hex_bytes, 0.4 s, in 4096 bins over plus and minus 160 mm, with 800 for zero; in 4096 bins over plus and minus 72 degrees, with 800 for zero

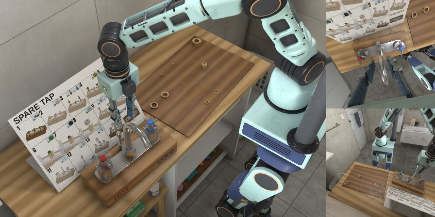R -121 851 691, 1 100 -1, 71 0 71, 38. Base. Camera 1126, -1 76 65, 100 1 0

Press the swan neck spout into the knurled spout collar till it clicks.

69E9CF5C9800800800B98800800800
